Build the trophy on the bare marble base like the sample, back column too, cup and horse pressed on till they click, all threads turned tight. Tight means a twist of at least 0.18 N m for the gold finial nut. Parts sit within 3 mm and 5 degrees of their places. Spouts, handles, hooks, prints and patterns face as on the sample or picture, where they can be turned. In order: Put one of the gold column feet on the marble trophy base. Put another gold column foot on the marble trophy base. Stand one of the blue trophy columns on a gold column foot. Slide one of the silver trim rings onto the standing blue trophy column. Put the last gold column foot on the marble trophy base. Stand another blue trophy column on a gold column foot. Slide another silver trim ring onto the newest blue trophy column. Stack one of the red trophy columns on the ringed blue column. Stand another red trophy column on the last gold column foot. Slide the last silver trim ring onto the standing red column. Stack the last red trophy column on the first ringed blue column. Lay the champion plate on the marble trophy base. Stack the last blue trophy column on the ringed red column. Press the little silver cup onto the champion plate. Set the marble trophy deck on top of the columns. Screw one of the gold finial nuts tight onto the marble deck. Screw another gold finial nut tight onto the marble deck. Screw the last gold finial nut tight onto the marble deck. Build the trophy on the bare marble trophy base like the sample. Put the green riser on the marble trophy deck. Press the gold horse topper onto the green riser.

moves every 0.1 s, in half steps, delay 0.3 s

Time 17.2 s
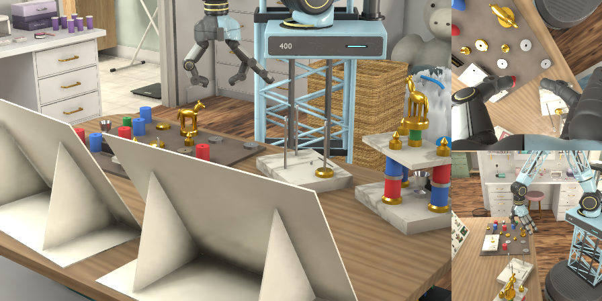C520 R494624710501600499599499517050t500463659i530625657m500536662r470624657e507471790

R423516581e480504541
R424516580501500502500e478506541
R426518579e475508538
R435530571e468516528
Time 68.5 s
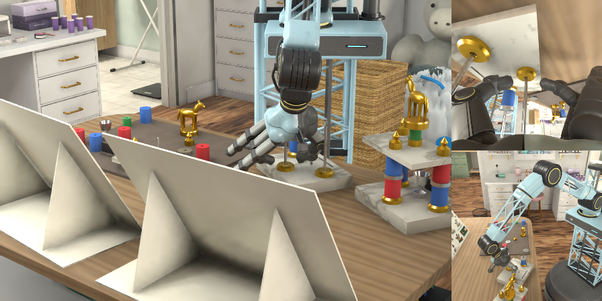C520 R535655655493589545401500484049t500462659i530623659m500535661r470624658e550517712

R498446504462500493500
R497448505465500494500
R498450504469500492500
R500446503479500494500i500503497e482450561
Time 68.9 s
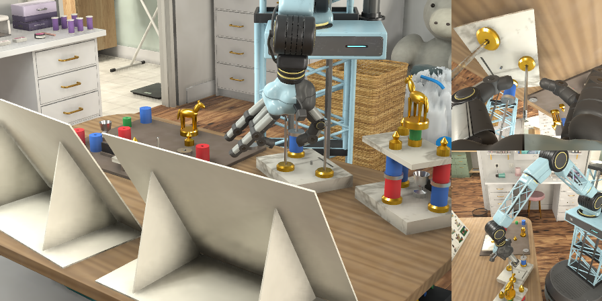C520 R535645655497597525401501483049t500463659i530623659m500535661r470624657e548500724

R497442503489502496500t500502499i500502498m500499499
R493448504t500501500m500501500
R485458508499500498500t500506498i500501499m500491497r500497502
R472474511t500500499i500503497m500499499r500501500
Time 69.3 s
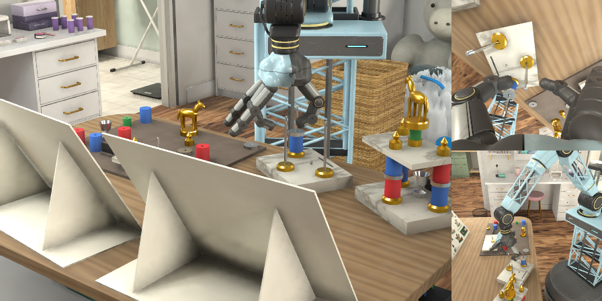C520 R535634656501600504401502483049t500463659i530623659m500535661r470624657e544486739

R459488517500500500500t500503499i500503497m500498499r500501499
R440500526t500501500i500504496
R423510533i500505496
R408516541
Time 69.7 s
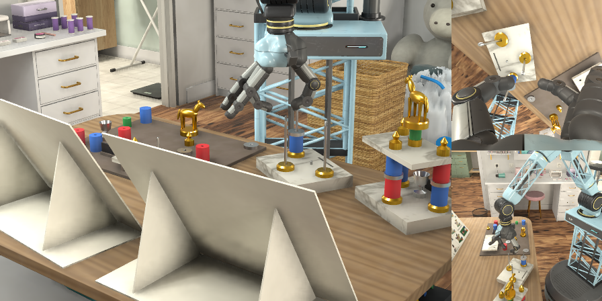C520 R532625657502600501401503483041t500466658i530621660m500530660r470623658e543481745

R399520543498500501500i500503497
R396520546
R396520546
R396520546501500502500e447508512
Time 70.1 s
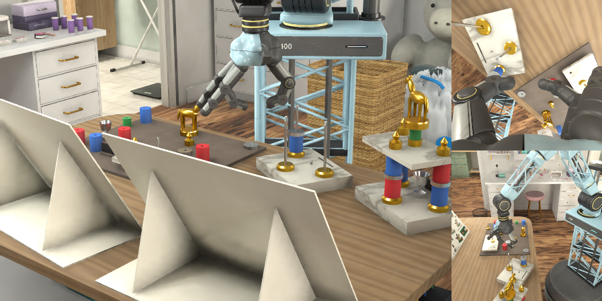C520 R517626663502600501401503483042t500466658i530624657m500531660r470624657e537481748

R396520546
R396520546500500503500
R396522546
R396522546
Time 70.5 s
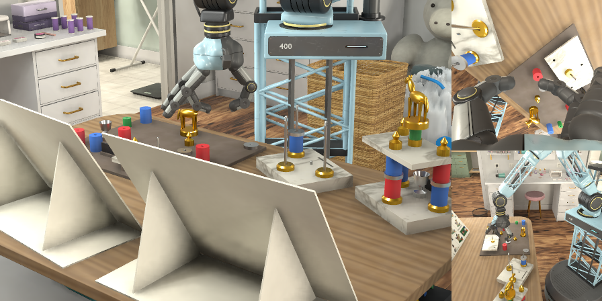C520 R495631672502600501401502483042t500467658i530625657m500531660r470624657e527482750

R396520546
R396520546
R398520544
R396520546500502503500e442522516
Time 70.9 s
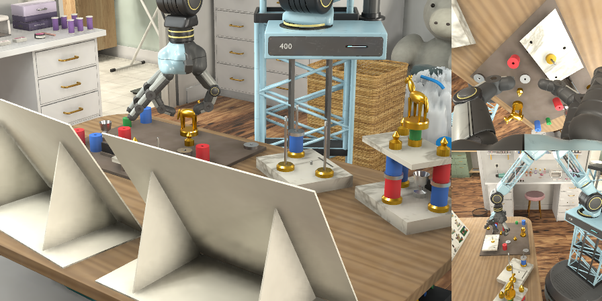C520 R473635681501600501401501483042t500467658i530625656m500531660r470624657e516485752

R398520544
R396520546
R396520546
R399520546
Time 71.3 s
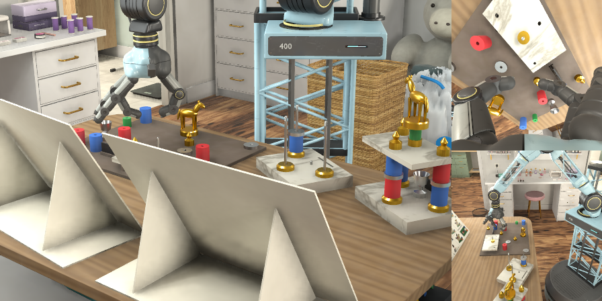C520 R454639689501600501401501483042t500467658i530625656m500531660r470624657e504489755

R404520542
R420522536500498503500
R440526526
R468526515
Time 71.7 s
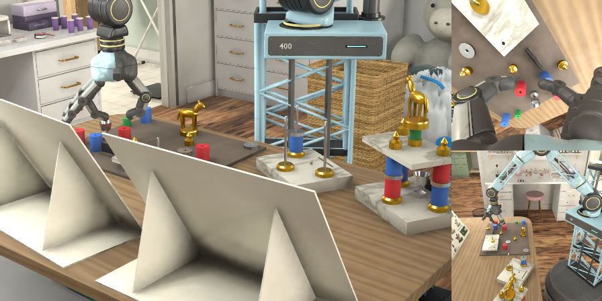C520 R433643698501600501401501484042t500467658i530625656m500531660r470624657e492495758

R487524506
R497514500
R502506499
hold
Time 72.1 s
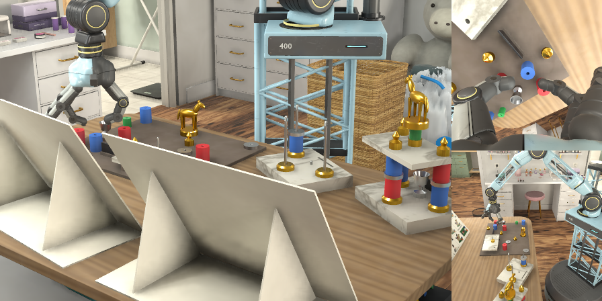C520 R417649705500600501401500483042t500467658i530625656m500531660r470624657e484501759

hold
hold
R500508497
R502518493499502498500
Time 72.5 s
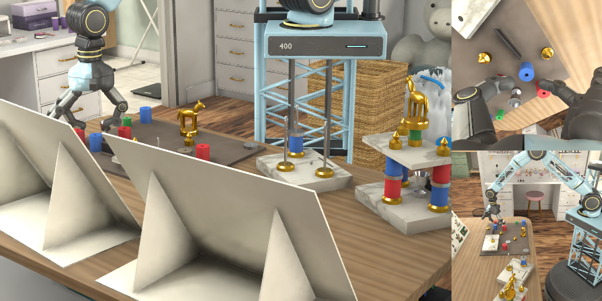C520 R417651705500600501401500483042t500467658i530625656m500531660r470624657e483502759

R502530493
R500532497t500502500m500499501
R500528500t500506500m500496501
R500520500m500495500
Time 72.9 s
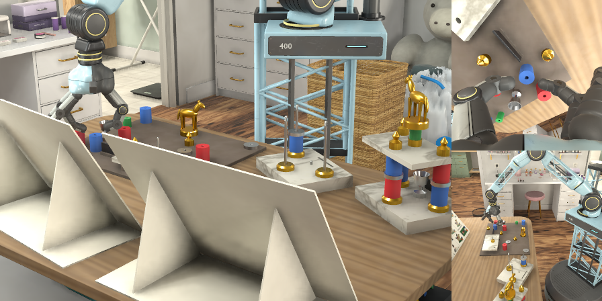C520 R417653704500600500401500483042t500467658i530625656m500531660r470624657e482504758

R500510500m500495500
Rt500503500m500495500
Rm500495500
Rt500498500m500495500
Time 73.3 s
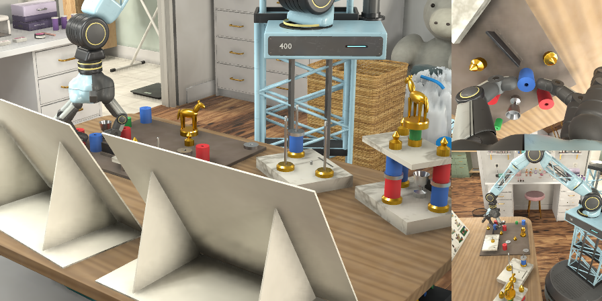C520 R417659704500600500401501484033t500471658i530625656m500528660r470624657e480507756

Rt500500499i500499501m500497499r500499501
Rt500504497i500493506m500492496r500495504
R500492500t500509496m500488494r500493506
R500480500i500492506m500488494r500492506
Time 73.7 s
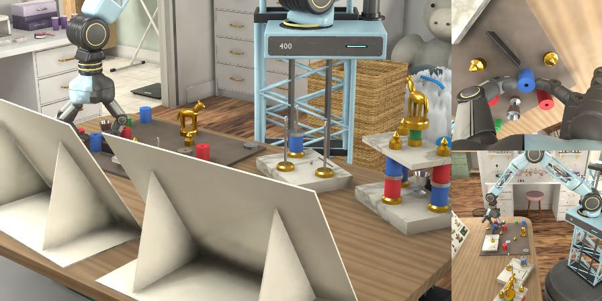C520 R417659704500600500401500484029t500471658i530625656m500523661r470624657e480507756

R501464502t500510497i500492506m500487494r500492506
R503458500i500492506m500486494r500492506e510476518
R502462499i500492505r500492505
R500474500i500492505r500492505
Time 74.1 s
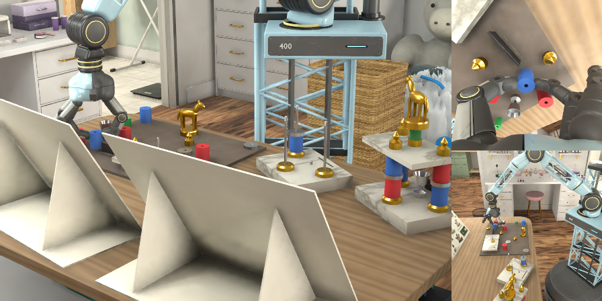C520 R417657704500600500401500484026t500473657i530618662m500522659r470618662e481506757

R499486498i500492505r500492505
Ri500492505r500492505
Ri500492505r500492504
Ri500493503r500492504
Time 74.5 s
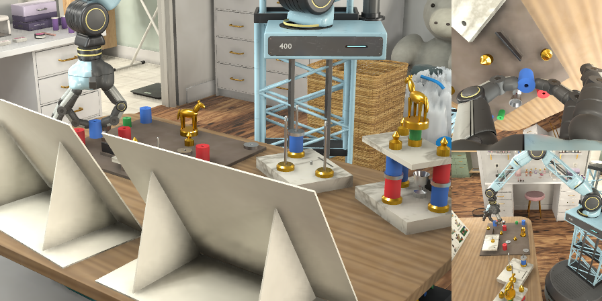C520 R417649704500600500401500484026t500474658i530607670m500522660r470607670e483502760

R501498502
R503488500
R509474498i500498501r500498501
R529462488
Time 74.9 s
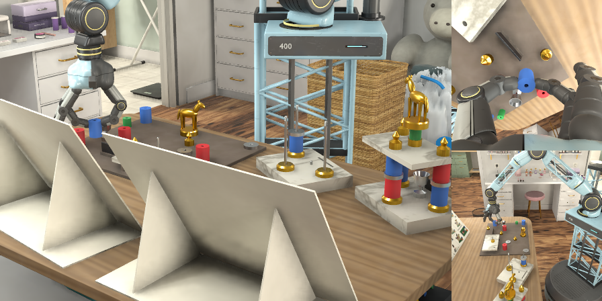C520 R417649704500600500401500484026t500474658i530599675m500522660r470598674e483502760

R551460476
R577466464
R593472458500500500500
R602476456
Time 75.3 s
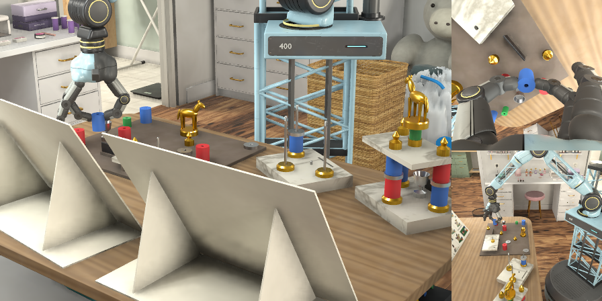C520 R421644702500600500401500484026t500474658i530595676m500522660r470595676e486499760

R602474456
R601476454
R601476454
R601476454
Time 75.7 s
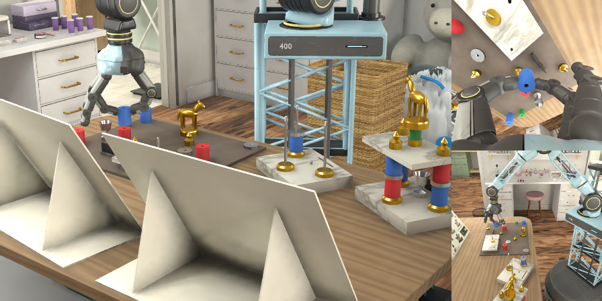C520 R440638694500600500401500484026t500474658i530595676m500522660r470595676e497491758

R602476456e551478495
R602476453e551478495
R602478456e552480492
R601476454e553482491
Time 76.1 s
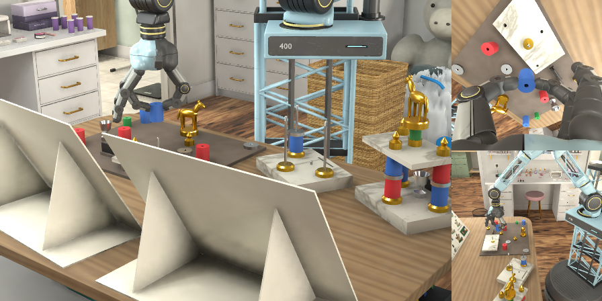C520 R461633685500600500401500484026t500474658i530595676m500522660r470595676e510485755

R601476454e552486492
R601476454e550488493
R602476456e549488492
R602476456500500500500e549490492
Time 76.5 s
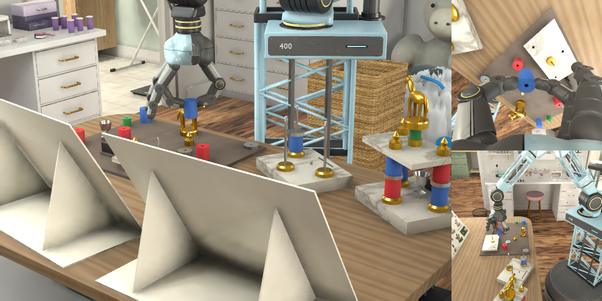C520 R480629677499600500401499484026t500474658i530595676m500522660r470595676e521481753

R601476454
R601476454
R601476454
R602478453
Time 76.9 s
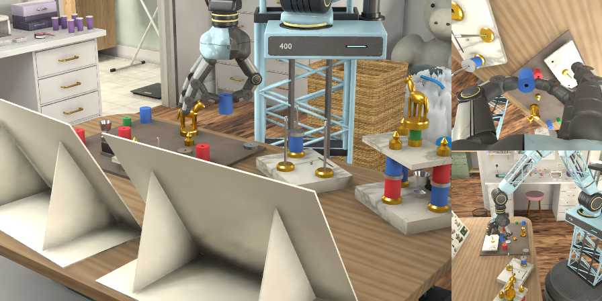C520 R504623667499600500401499484026t500474658i530595676m500522660r470595676e532479752

R604480454
R604482454
R602486456
R599490455
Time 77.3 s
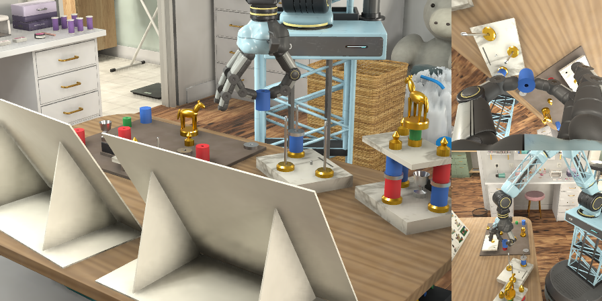C520 R522619659499600500401499484026t500474658i530595676m500522660r470595676e541479749

R593496458
R576504465
R555512475
R529518485
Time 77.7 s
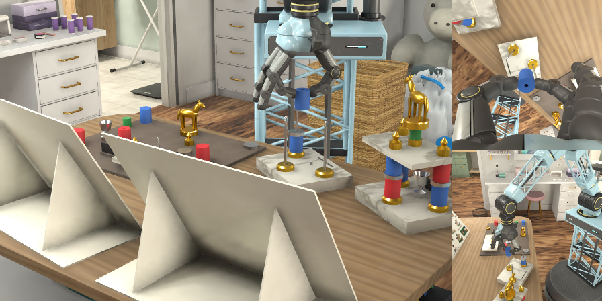C520 R546616648499600500401499484026t500474658i530595676m500522660r470595676e551480745

R512522495
R502514499
R500504500497500500500
hold
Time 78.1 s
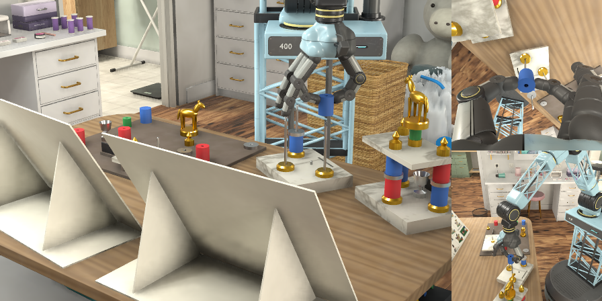C520 R556619644499600500401499484026t500474658i530595676m500522660r470595676e556483741

hold
hold
R500506506
R499514508502498499500
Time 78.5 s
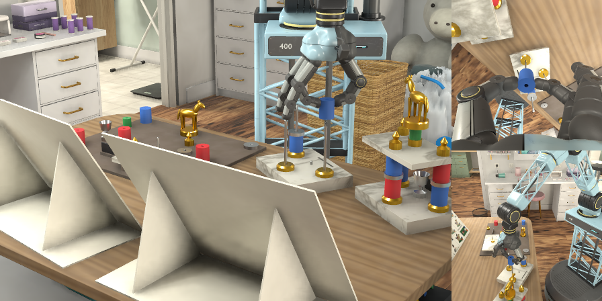C520 R556620644499600499401499484026t500474658i530595676m500522660r470595676e556484740

R500518506e491506492
R498518501e492506491
Re496504495
R501504502
hold
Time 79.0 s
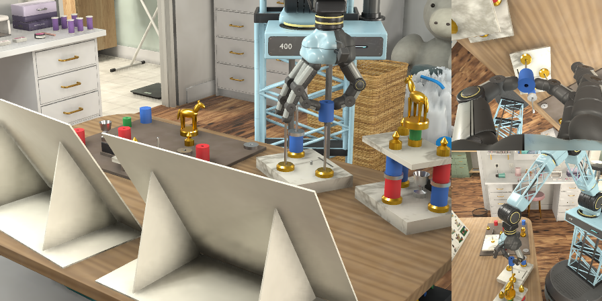C520 R556622645499600500401499483026t500474658i530595676m500522660r470595676e555484739

hold
R500510500
R500526500
R500552500
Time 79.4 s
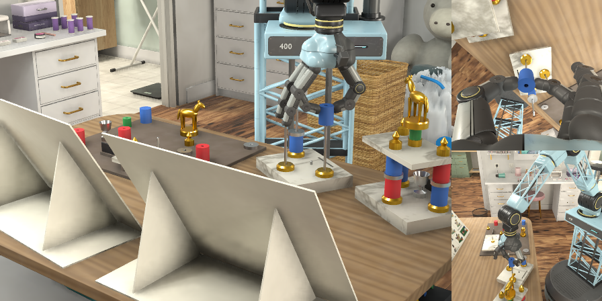C520 R556624645499600500401499483026t500474658i530595676m500522660r470595676e555485739

R500572500
R500586500
R498586501
R498572501
